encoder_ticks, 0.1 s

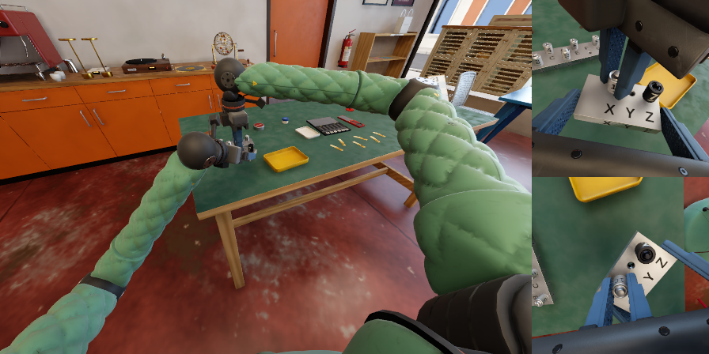R joints 97 41 -87 112 -82 96 154, 704 -109 979, 0 0 -100, -99 -13 0, 18. L joints 44 15 -44 130 -153 89 29, 674 -100 962, 66 -53 -53, -63 -78 0, 100. Torso joints 534. Camera 144 -28 1302, 72 -23 -65, -31 -95 0
3155,2509,1064,3318,1112,3136,3799,18,2554,2221,1552,3523,309,3059,2378,100,534

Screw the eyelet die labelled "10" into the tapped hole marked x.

3154,2510,1065,3319,1112,3137,3771,33,2553,2221,1553,3524,308,3055,2378,90,534
